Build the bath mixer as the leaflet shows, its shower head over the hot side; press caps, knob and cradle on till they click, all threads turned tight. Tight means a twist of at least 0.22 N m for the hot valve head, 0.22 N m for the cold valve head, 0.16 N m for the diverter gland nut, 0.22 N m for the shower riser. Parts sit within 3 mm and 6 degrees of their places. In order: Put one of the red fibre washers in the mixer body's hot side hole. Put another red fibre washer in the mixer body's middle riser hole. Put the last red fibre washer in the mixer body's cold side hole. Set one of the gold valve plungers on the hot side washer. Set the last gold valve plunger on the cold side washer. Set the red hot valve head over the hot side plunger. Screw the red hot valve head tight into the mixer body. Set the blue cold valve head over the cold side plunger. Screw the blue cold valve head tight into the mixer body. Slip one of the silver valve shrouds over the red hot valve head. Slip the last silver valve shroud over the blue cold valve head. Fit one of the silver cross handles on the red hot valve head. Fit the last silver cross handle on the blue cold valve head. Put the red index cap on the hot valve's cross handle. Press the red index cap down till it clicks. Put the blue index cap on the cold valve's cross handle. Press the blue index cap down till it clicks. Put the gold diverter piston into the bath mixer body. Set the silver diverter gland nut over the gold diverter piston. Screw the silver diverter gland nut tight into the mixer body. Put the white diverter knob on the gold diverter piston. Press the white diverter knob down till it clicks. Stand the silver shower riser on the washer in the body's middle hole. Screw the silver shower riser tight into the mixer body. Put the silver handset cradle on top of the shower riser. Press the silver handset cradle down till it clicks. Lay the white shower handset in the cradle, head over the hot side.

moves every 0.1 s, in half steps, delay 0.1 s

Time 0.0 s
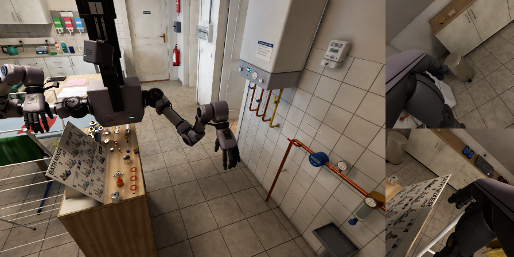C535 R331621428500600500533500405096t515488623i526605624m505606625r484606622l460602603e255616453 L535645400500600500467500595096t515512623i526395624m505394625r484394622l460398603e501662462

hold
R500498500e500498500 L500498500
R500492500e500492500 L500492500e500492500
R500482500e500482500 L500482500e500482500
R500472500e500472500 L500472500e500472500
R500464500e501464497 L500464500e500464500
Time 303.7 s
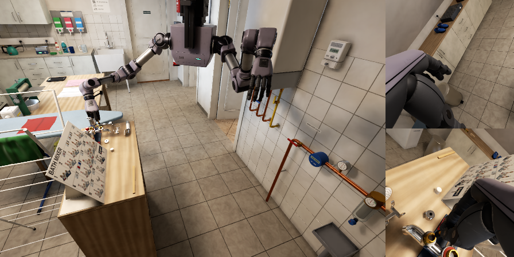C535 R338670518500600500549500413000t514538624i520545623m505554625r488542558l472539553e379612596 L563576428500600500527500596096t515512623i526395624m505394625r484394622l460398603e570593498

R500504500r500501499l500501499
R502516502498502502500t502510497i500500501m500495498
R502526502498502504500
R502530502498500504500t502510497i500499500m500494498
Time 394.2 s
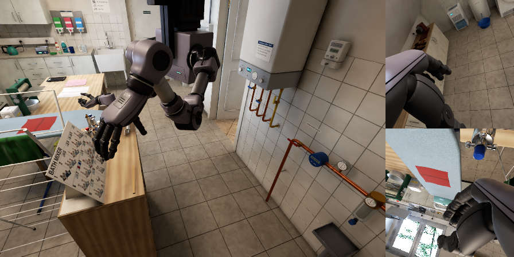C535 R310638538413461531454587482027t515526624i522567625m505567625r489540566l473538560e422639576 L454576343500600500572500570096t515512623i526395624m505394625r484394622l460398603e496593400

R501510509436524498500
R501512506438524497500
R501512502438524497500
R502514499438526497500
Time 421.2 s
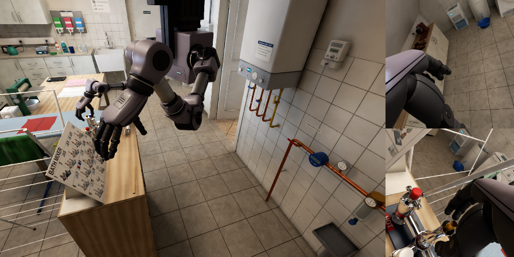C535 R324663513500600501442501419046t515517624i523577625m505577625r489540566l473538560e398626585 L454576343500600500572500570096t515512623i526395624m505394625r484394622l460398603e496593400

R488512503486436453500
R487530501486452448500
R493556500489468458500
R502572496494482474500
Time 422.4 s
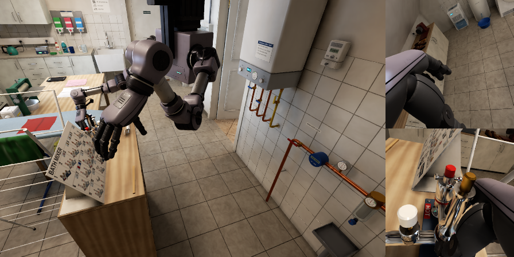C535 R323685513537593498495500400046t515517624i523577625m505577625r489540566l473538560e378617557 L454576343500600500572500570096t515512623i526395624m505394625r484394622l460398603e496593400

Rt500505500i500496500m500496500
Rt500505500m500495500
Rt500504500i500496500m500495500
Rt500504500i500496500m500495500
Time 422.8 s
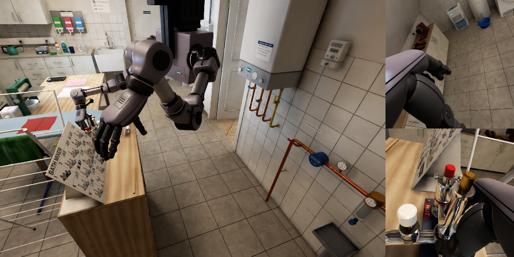C535 R323685513537593498495500400038t515521624i523574625m505573625r489540566l473538560e378617557 L454576343500600500572500570096t515512623i526395624m505394625r484394622l460398603e496593400

Ri500496500m500495500
Rt500503500i500496500m500495500
Rt500503500i500496500m500495500
Rt500499500i500496500m500501500
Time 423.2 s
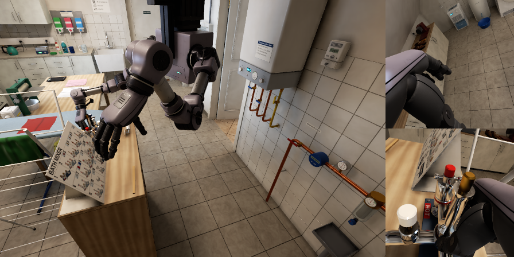C535 R323685513537593498495500400031t515524624i523570625m505569626r489540566l473538560e378617557 L454576343500600500572500570096t515512623i526395624m505394625r484394622l460398603e496593400

Ri500496500
Rt501516496i500494499m500491497l500500499
Rt503534488i499485495m500482493r500500497l500500497
Rt504534488i499485495
R498500501500514500500t505537485i499482494m500480492r500500497
R499500503500532500500t506541481i498480493m500478490r500500497l500500498
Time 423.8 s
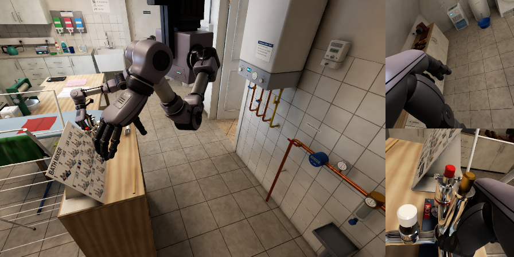C535 R323685513537593498494500400026t514526624i522567625m505568625r489540563l473538557e379617559 L454576343500600500572500570096t515512623i526395624m505394625r484394622l460398603e496593400

R500500504500550500500t507545477i498478491m500475488l500500498
R500500504502560499500t510548473i498475490m500473486r500500497l500500498
R499502503500556500500t513548474m500472486r500501497l500500498
R495500503501546502500t515547474l500501498
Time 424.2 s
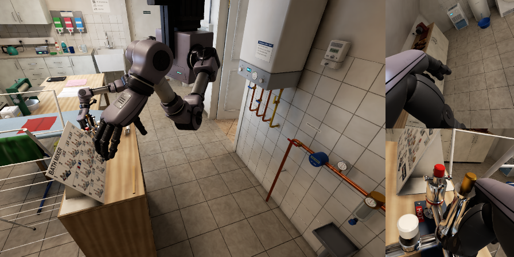C535 R324685513536593487465500406025t508528623i522566625m505569625r489540560l473538555e386622571 L455576343500600500572500570096t515512623i526395624m505394625r484394622l460398603e496593400

R493500504501528502500t517547473i498477490r500501498l500501498
hold
R490498503500506500500t518547473i498478491m500471485r500501498l500501498
hold
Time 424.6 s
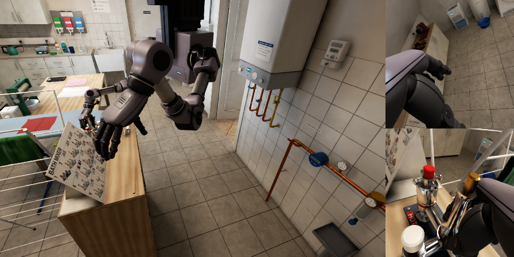C535 R324685512532593480447500415024t508528623i522564625m505569625r488541557l473539553e391624578 L455576342500600500572500570096t515512623i526395624m505394625r484394622l460398603e496593400

hold
R491498505503516501500t517548472r500501499l500501499
R491498505503528501500
R491498505503524501500
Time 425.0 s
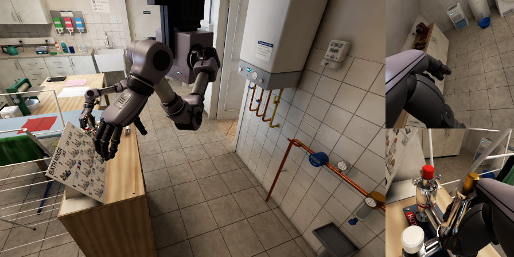C535 R324685512531592478443500418024t509528623i522564625m505569625r488542556l472540551e393625580 L455576342500600500572500570096t515512623i526395624m505394625r484394622l460398603e496593400

R491498505501514502500t518548472i498479491
hold
R491498508503506501500
Rt500536478m500471484
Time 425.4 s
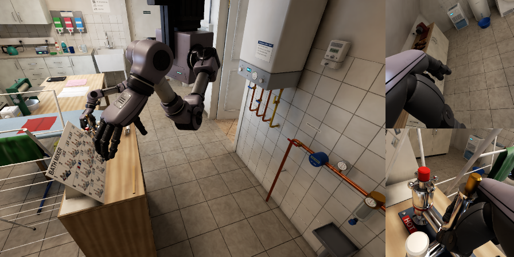C535 R324685511530592474437498422000t528549616i522558623m505565624r488543556l472540551e395626581 L455576342500600500572500570096t515512623i526395624m505394625r484394622l460398603e496593400

R490498515t494523487i498480491m500471486
Rt495519490i499482493m500475489
R493498511504500500500t497509496i499493497m500489496
R495498508503500501500t500501499i500501500m500501500
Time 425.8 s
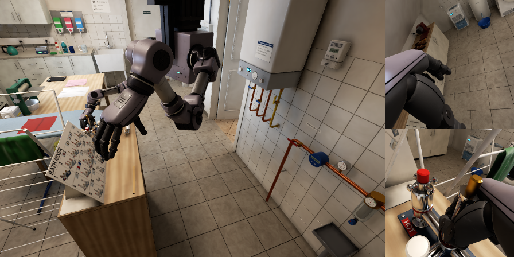C535 R324685511529592473436498423000t528550615i521557623m505564625r488543556l472540551e395626581 L455576342500600500572500570096t515512623i526395624m505394625r484394622l460398603e496593400

R496498505t500500498i500502499m500501499
Rt500500498m500501499
Rt499500499i500501499m500501499
Rt497494503i500503500m500502499r500499502l500499502
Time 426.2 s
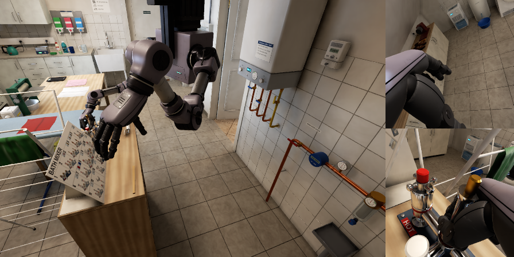C535 R324685511529592474436498423000t529549615i522561623m505567625r488543556l472540551e395626581 L454576343500600500572500570096t515512623i526395624m505394625r484394622l460398603e496593400

R498478504t494485506i501508501m500506500r500499504l500499503
R498452504t488472509i501515502m500510500r500498506l500499504
R498428504t485466507m500509501r500498506l500499505
R500416500t490478504m500504500r500499505l500499505
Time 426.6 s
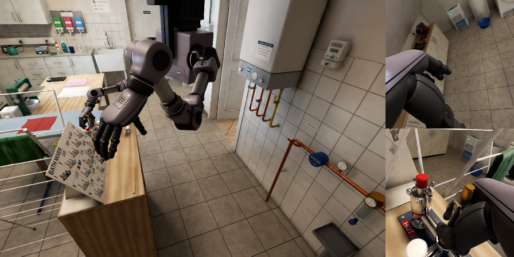C535 R324680512529592474436499423021t524535620i522569624m505573625r488541559l473539553e395624584 L454576343500600500572500570096t515512623i526395624m505394625r484394622l460398603e496593400

R500408500t496492501r500500504l500499504
R500408500t500502500r500500503
R503406501500496500500t501503500
R506408503498490501500l500500501
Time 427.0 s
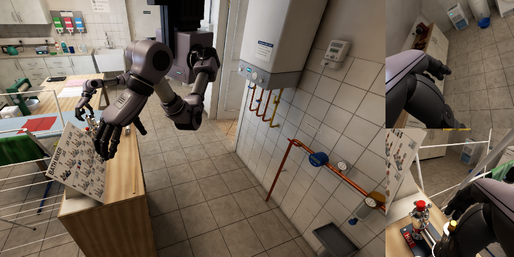C535 R324659512528593475436498423046t515516624i523577625m505577625r489540565l473538559e389614595 L454576343500600500572500570096t515512623i526395624m505394625r484394622l460398603e496593400

R522448513495474508500
R539496523491454517500
R553532531489442521500
R553540531490440522500
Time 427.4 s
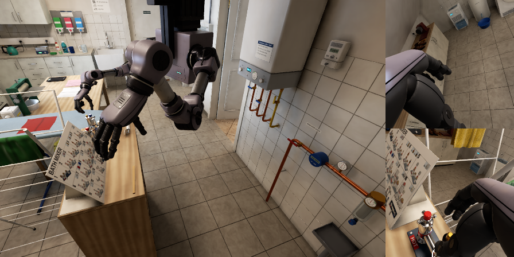C535 R328651514527594477451493413045t515517624i523577625m505577625r489540566l473538559e386605602 L454576343500600500572500570096t515512623i526395624m505394625r484394622l460398603e496593400

R553542531490438522500
R553540531490438522500
R552542532489440521500
R552542532490440522500
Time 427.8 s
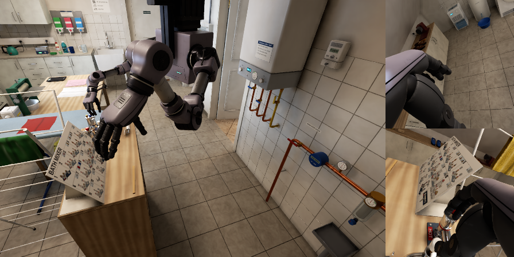C535 R339659521520596481495482402045t515517624i523577625m505577625r489540566l473538559e387601607 L454576343500600500572500570096t515512623i526395624m505394625r484394622l460398603e496593400

R553542531490440522500
R554542533490438522500
R553540534490438522500
R552540532492440521500
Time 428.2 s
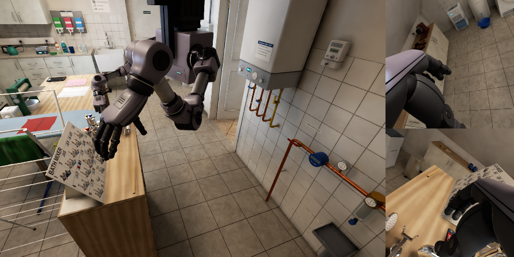C535 R350668528512597481541477411045t515517624i523577625m505577625r489540566l473538559e390603608 L454576343500600500572500570096t515512623i526395624m505394625r484394622l460398603e496593400

R554542533492440521500
R553542531490440522500
R553540534491440524500
R552540532491440524500
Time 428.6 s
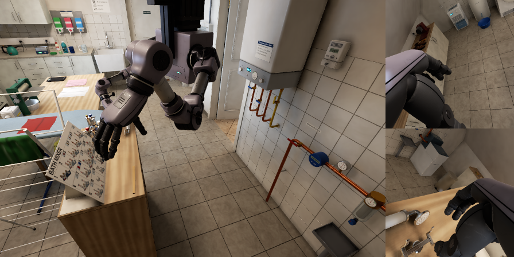C535 R362677535504597477581483444045t515517624i523577625m505577625r489540566l473538559e396609608 L454576343500600500572500570096t515512623i526395624m505394625r484394622l460398603e496593400

R552540532492440521500
R549538532492442521500
R541532527494452517500
R533524520494464513500
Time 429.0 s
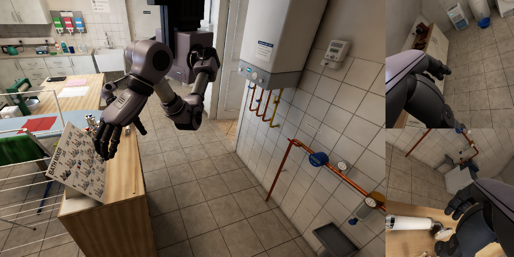C535 R373686542499596471599496483045t515517624i523577625m505577625r489540566l473538559e403614609 L454576343500600500572500570096t515512623i526395624m505394625r484394622l460398603e496593400

R518514510497480506500
R505504504499492503500
R500500500
hold
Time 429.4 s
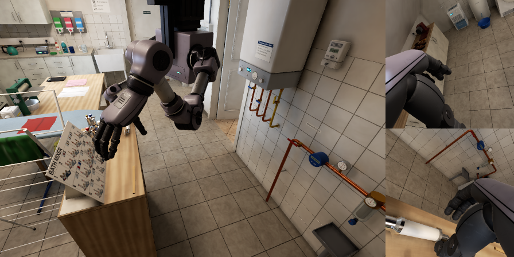C535 R376688544499595469600500497045t515517624i523577625m505577625r489540566l473538559e406615609 L454576343500600500572500570096t515512623i526395624m505394625r484394622l460398603e496593400

hold
B499496508
B497486524
B496475542
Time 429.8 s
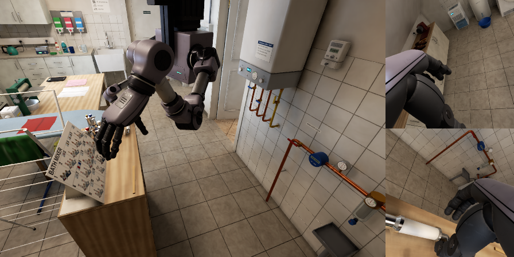C535 R375688542500595469600500499045t515517624i523577625m505577625r489540566l473538559e402615609 L458576343500600500570500572096t515512623i526395624m505394625r484394622l460398603e498593402

B495467555
B495463561
B495464561
B496470551
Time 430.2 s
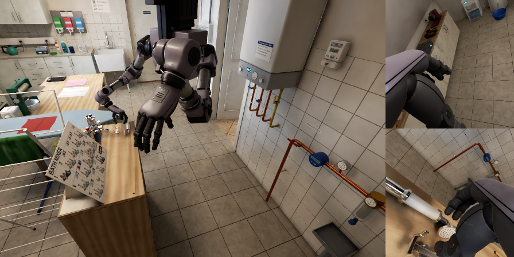C535 R365688536504595469599500514045t515517624i523577625m505577625r489540566l473538559e386615606 L477576352500600500558500581096t515512623i526395624m505394625r484394622l460398603e506593413

B498479536
B499490517
hold
hold
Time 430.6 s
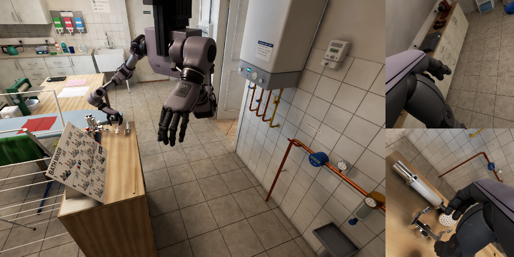C535 R359688531507595470597500523045t515517624i523577625m505577625r489540566l473538559e371615602 L488576358500600500551500586096t515512623i526395624m505394625r484394622l460398603e513593424

hold
hold
hold
R498524501500498500500t500501500i500499500
R498546501500496500500t500504500i500497500m500496500
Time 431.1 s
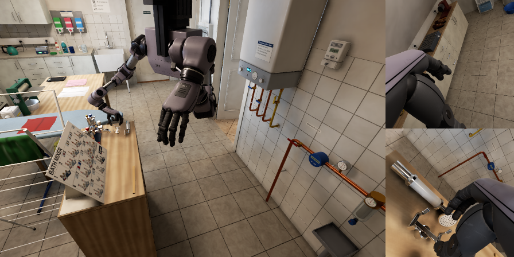C535 R360688531507595470597500522045t515517624i523577625m505577625r489540566l473538559e371615602 L487576357500600500551500586096t515512623i526395624m505394625r484394622l460398603e512593423

R502558499500496500500t501513498i500494499m500495499r500500499l500500499
R500556500t500501500i500499500m500500501r500500501l500499500
R500548500501498502500t500499501i500499501m500499501
R500538500t499496501i500501501m500500501r500500501
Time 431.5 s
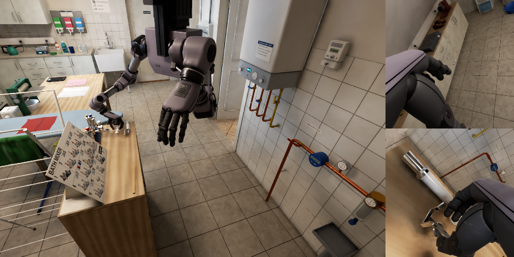C535 R359699531508595470597500525033t516525623i523572624m505574624r489540565l473538559e378624596 L487576357500600500551500586096t515512623i526395624m505394625r484394622l460398603e512593423

R500520500
hold
hold
Rt500502500i500498500m500498500
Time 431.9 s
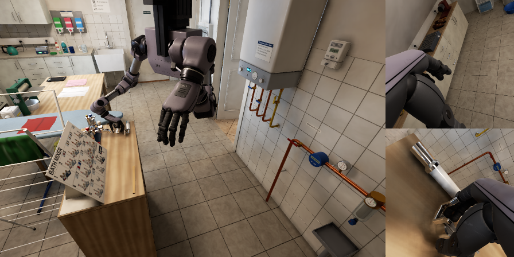C535 R359704531508595470597500525038t515521624i523573626m505574626r489540567l473537560e381627593 L487576357500600500551500586096t515512623i526395624m505394625r484394622l460398603e512593423

Rt500505500i499494500m500495500
Rt500505500m500495500
Rt500505500i499494500m500495500
Rt500504500i499494500m500494500
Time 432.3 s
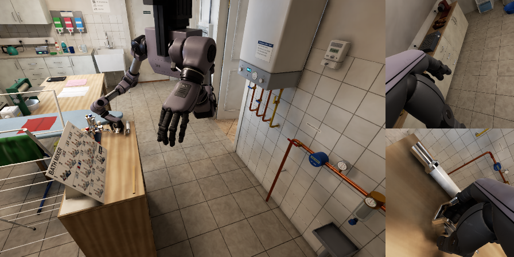C535 R359704531507595470597500525027t515526624i522567626m505569626r489540567l473537560e381627593 L487576357500600500551500586096t515512623i526395624m505394625r484394622l460398603e512593423

Rt500504500i499494500m500495500
Rt500504500i499494500m500494500
Rt500499500i500499500m500494500
Rt500502499i500497499m500499499
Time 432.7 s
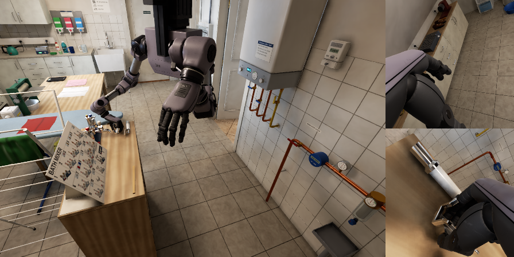C535 R359704531507595470597500525021t515527625i522563626m505563626r489540567l473537560e381627593 L487576357500600500551500586096t515512623i526395624m505394625r484394622l460398603e512593423

Rt501511497i500494498m500497498r500500498l500501499
Rt502519495i499491497m500495497r500500497l500500497
Rt502520494i499491497m500493497
R500496500i499490497m500492497r500500497l500500497
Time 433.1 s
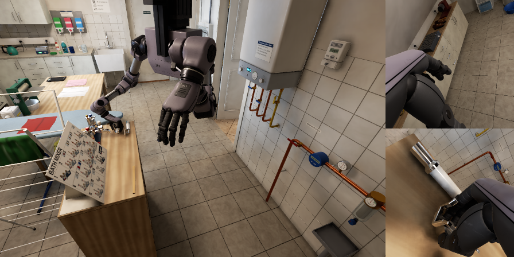C535 R359704531507595470597500525019t514529624i522562626m505563625r489540564l473538558e381627593 L487576357500600500551500586096t515512623i526395624m505394625r484394622l460398603e512593423

R498480501r500500497l500500498
R498458501502502501500l500500498
R497440497512514507500t503518494i499489496m500491496r500500497l500500498
R497432490520526513500t503520494i499488496m500490496l500501498
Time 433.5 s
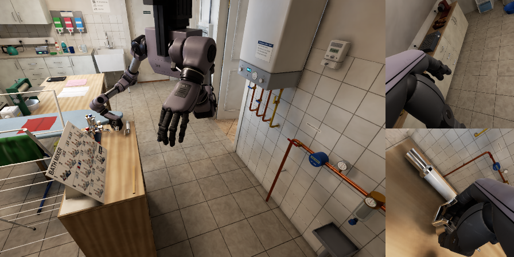C535 R359696531504596473598502521018t514529624i522562626m505563625r489540561l473537555e377623597 L487576357500600500551500586096t515512623i526395624m505394625r484394622l460398603e512593423

R498432486528538519500r500501497l500501498
R496440487532544524500r500501497l500501498
R494446485532550526500
R493450483530552525500
